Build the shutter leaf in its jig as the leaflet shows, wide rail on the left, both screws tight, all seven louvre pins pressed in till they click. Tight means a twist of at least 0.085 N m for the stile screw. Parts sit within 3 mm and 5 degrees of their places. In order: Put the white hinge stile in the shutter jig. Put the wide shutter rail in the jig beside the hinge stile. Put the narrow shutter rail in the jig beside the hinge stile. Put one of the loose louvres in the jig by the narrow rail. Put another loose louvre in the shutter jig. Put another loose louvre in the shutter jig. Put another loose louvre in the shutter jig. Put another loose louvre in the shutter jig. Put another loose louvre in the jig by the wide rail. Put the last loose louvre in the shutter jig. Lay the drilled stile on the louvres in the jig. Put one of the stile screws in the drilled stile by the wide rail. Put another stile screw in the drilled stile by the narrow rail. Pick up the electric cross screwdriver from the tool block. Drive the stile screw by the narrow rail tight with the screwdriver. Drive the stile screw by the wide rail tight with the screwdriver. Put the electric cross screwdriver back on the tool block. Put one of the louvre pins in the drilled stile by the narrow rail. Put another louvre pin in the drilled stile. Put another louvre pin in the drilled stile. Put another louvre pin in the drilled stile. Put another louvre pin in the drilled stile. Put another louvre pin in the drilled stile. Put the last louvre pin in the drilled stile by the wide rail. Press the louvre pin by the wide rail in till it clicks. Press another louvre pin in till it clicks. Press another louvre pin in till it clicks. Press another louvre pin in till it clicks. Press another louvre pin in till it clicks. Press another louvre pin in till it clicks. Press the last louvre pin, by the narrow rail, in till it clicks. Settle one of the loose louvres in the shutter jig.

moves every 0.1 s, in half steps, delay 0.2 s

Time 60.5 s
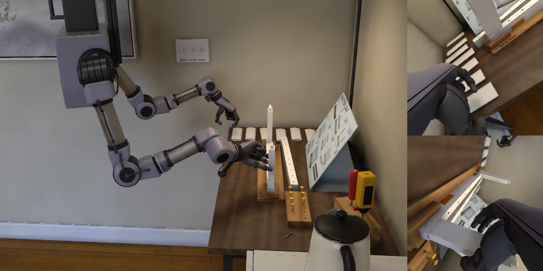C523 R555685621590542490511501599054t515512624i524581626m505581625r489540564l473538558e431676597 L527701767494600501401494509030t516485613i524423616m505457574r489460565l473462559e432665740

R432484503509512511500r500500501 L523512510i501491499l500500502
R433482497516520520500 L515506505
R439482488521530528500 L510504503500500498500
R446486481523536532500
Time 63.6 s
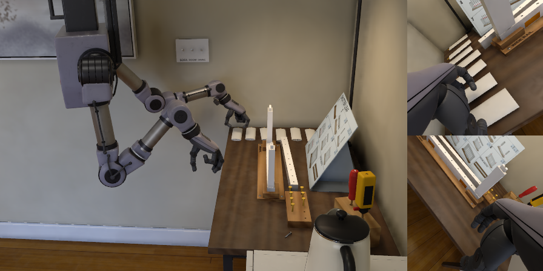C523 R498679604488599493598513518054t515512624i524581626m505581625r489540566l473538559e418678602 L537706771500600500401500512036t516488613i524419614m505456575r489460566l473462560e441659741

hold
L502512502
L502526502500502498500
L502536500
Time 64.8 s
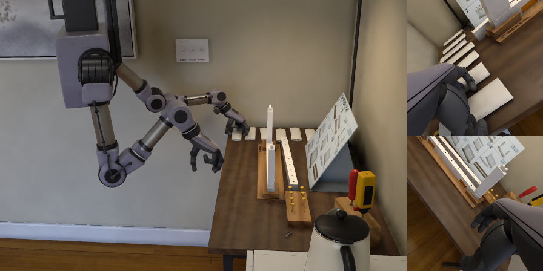C523 R498679605488599493598513518054t515512624i524581626m505581625r489540566l473538559e418678602 L537717771501600500401501513036t516489613i524419614m505456575r489460566l473462560e442658741

hold
Lt498499501
Li500500501
hold
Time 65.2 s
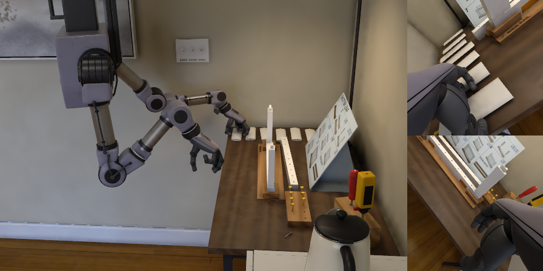C523 R498679605488599493598513518054t515512624i524581626m505581625r489540566l473538559e418678602 L537717771500600500401500513036t516488613i524419614m505456575r489460566l473462560e442658741

L498508498t500496496i500504496
L498512498t500494495i500505495
L498514498
L500510498t500496499i500504499
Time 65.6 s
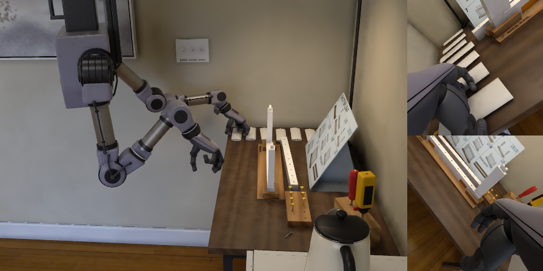C523 R498679605488599493598513518054t515512624i524581626m505581625r489540566l473538559e418678602 L537718771500600500401500513032t516486611i524422612m505456575r489460566l473462560e442658741

L498508498t500498500
L498508498t500495500i500506499m500500498r500500498l500500498
Lt500492499i499508498m500500497r500500497
Lt500491499i499508498m500500497l500500497
L496502498i499508498m500500497r500500497
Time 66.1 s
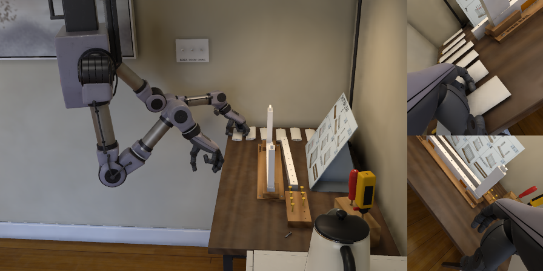C523 R498679605488599493598513518054t515512624i524581626m505581625r489540566l473538559e418678602 L538719771501600500401501513028t516484608i523425609m505456574r489460566l473462559e442658741

L496492498m500500497r500500497l500500498
L498480500m500500497l500500498
L500468500m500500497r500500497l500500498
L500460500
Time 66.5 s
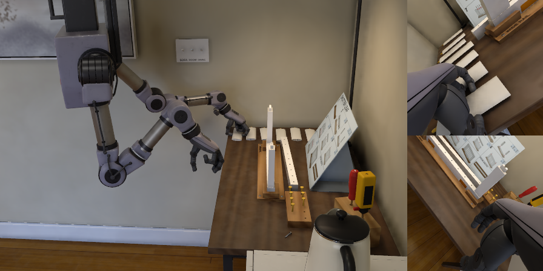C523 R498679604488599493598513518054t515512624i524581626m505581625r489540566l473538559e418678602 L537718771501600500401501513026t515482608i523426609m505456570r489460562l473462556e442659741

L500456500m500500497r500499497l500499498
L500456500
L502460502t502493499m500500497r500499498l500499498
L500472502
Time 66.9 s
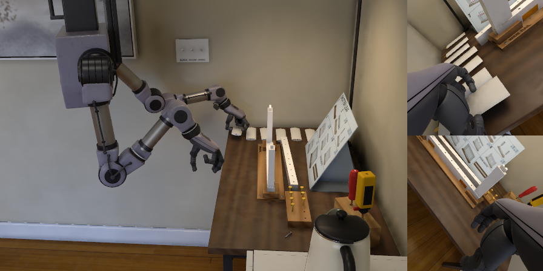C523 R498679604488599493598513518054t515512624i524581626m505581625r489540566l473538559e418678602 L537710771501600500401501513026t515482608i523426610m505456567r489460558l473462554e441659741

L500486500
Lm500499499r500498499l500499499
hold
hold
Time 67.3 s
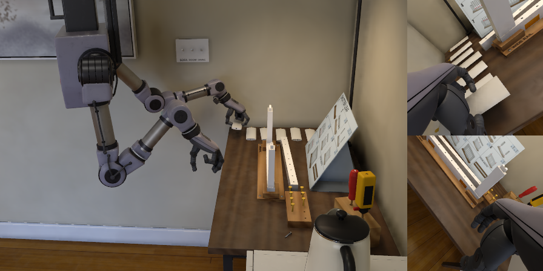C523 R498679605488599493598513518054t515512624i524581626m505581625r489540566l473538559e418678602 L537704771501600500401501513026t515482609i523426610m505456564r488459556l473461552e440659742

hold
hold
L498494480488498499500
L494486460476494496500
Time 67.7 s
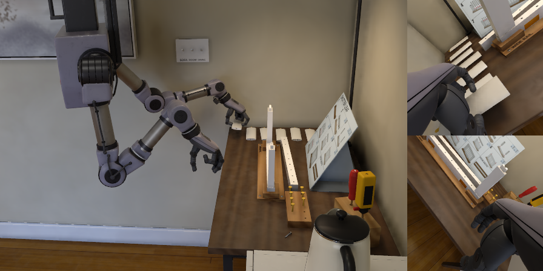C523 R498679604488599493598513518054t515512624i524581626m505581625r489540566l473538559e418678602 L537704771501600500401501513026t515482609i523426610m505455563r488457556l472460551e441659742

L492480444465490495500
L491478435459490496500
L492474424451490495500
L490472419447490495500
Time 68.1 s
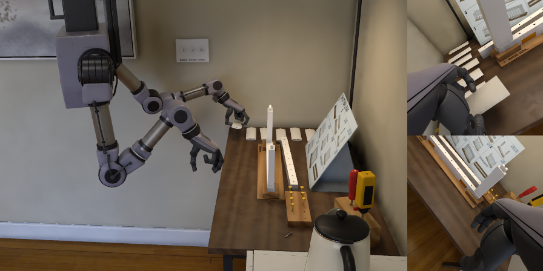C523 R498679604488599493598513518054t515512624i524581626m505581625r489540566l473538559e418678602 L536702763503599485400504508026t515482609i523426610m505455563r488457556l472460551e438661742

L487472415445488495500
L487470413445488497500
L487470413443488498500
L487470415445490495500
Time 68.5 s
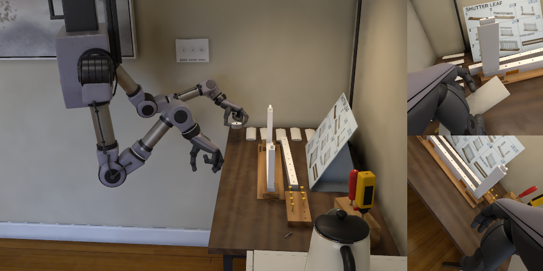C523 R498679605488599493598513518054t515512624i524581626m505581625r489540566l473538559e418678602 L535696745509587452400509498026t515482609i523426610m505455563r488457556l472460551e431665741

L485470415445490495500
L483470415445490495500
L481470413443490496500
L481470415445490495500
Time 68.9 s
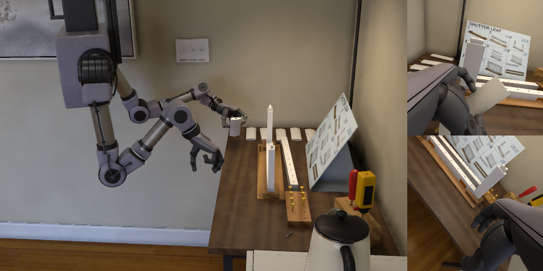C523 R498679605488599493598513518054t515512624i524581626m505581625r489540566l473538559e418678602 L532688725516561423401508486026t515482609i523426610m505455563r488457556l472460551e423670736

L482470421449490497500
L483472431456490498500
L484476441462492498500
L487482453470494497500
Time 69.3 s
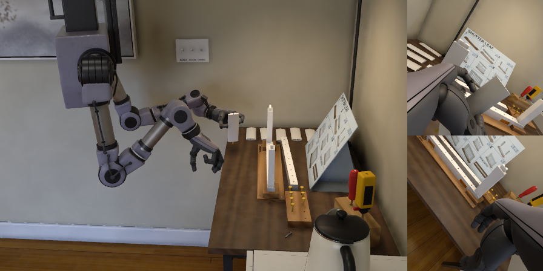C523 R498679604488599492598513518054t515512624i524581626m505581625r489540566l473538559e418678602 L529680707524527407403504476026t515482609i523426610m505455563r488457556l472460551e414675726

L493490475482496498500
L497496492
hold
hold
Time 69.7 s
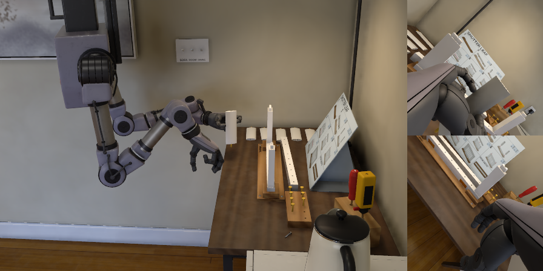C523 R498679604488599492598513518054t515512624i524581626m505581625r489540566l473538559e418678602 L526676697529505404404499471026t515482609i523426610m505455563r488457556l472460551e409677717

B501500499
B506495490
B516488474
B527479456
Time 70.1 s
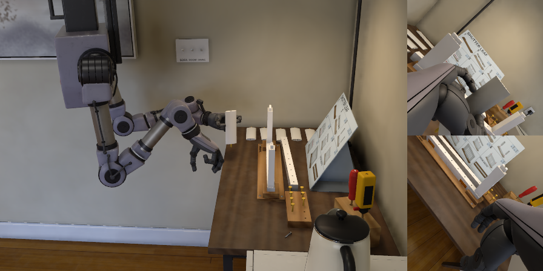C523 R498679604488599493598513518054t515512624i524581626m505581625r489540566l473538559e418678602 L526675697529505404404499471026t515482609i523426610m505455563r488457556l472460551e409677717

B535473443
B540468436
B539469437
B536472442
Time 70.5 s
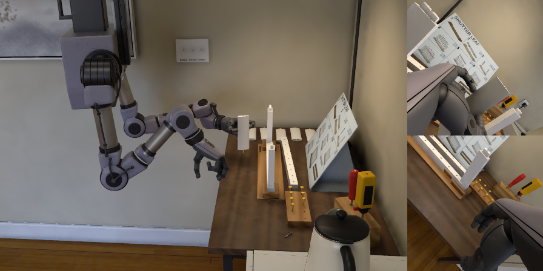C523 R502679587488599494599513506054t515512624i524581626m505581625r489540566l473538559e423678594 L541675676518505402402499482026t515482609i523426610m505455563r488457556l472460551e427677708

B527479456
B516488473
hold
hold
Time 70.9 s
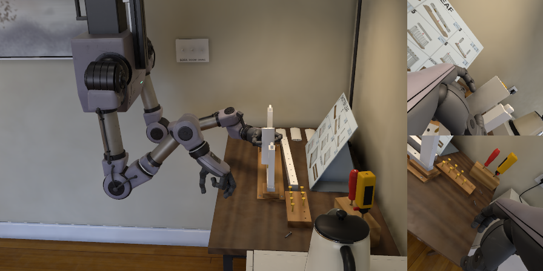C523 R506679560487599496599512490054t515512624i524581626m505581625r489540566l473538559e428678580 L559675641501505400400499499026t515482609i523426610m505455563r488457556l472460551e451677693

hold
hold
hold
hold
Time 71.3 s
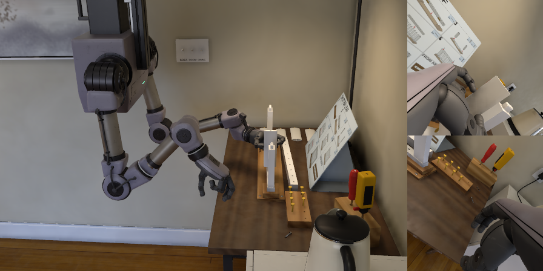C523 R505679558487599496598513488054t515512624i524581626m505581625r489540566l473538559e428678579 L559676639500505400400499500026t515482609i523426610m505455563r488457556l472460551e453677692

hold
L500506484
L499514468
L499514468
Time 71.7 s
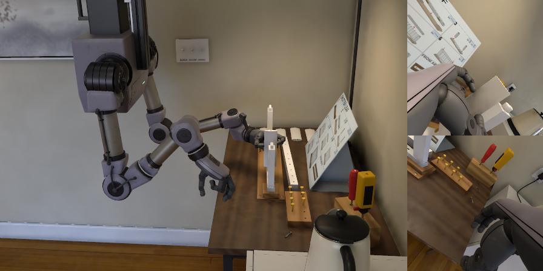C523 R505679558487599496598513488054t515512624i524581626m505581625r489540566l473538559e428678579 L559675638500505400400499500026t515482609i523426610m505455563r488457556l472460551e453677691

L500510478
L501504488t502492498l500499499
L499504492
hold
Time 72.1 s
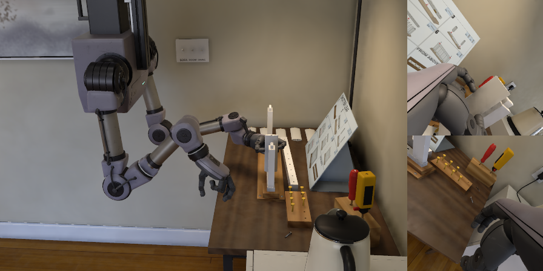C523 R505679558487599496598513488054t515512624i524581626m505581625r489540566l473538559e428678579 L559678632500505400400499500026t515482609i523426610m505455563r488457556l472460551e453676686

hold
hold
hold
hold
L498502498500498500500
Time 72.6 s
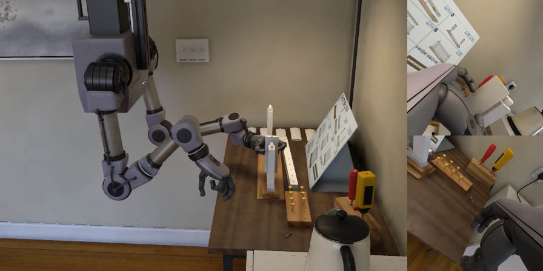C523 R505679558487599496598513488054t515512624i524581626m505581625r489540566l473538559e428678579 L559678631500505400400499500026t515481608i523426610m505455563r488457556l472459551e453676685

L498504498
L500508498
hold
hold
hold
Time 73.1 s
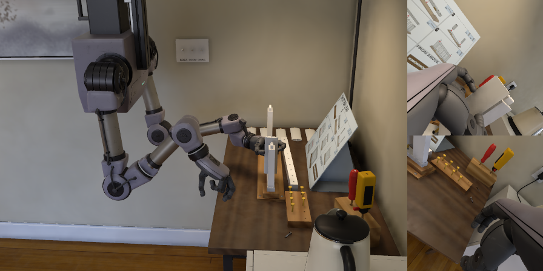C523 R505679558487599496598513488054t515512624i524581626m505581625r489540566l473538559e428678579 L559679631501505400400499499026t515481608i523426610m505455563r488457556l472459551e452676684

hold
hold
L498502500500498498500
hold
L498506500
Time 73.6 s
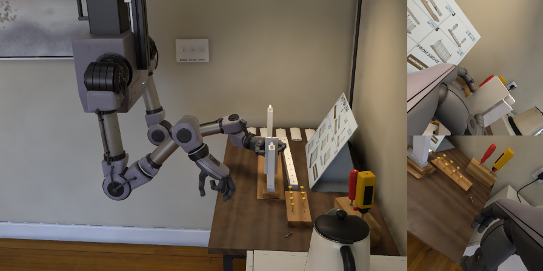C523 R505679558487599496598513488054t515512624i524581626m505581625r489540566l473538559e428678579 L559680631501505400400499499026t515481608i523426610m505455563r488457556l472459551e453676685

L500506500
L502508500
L500510500
L500512500
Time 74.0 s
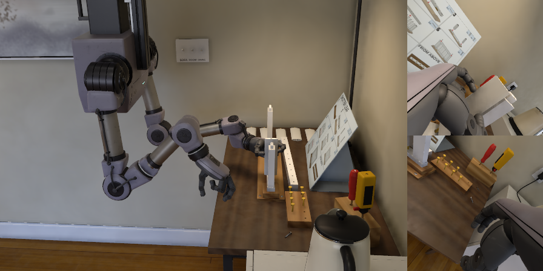C523 R505679558487599496598513488054t515512624i524581626m505581625r489540566l473538559e428678579 L559681631501505400400500499026t515481608i523426610m505455563r488457556l472459551e452677685

L500512500
L500510500
L500508500
L500508500
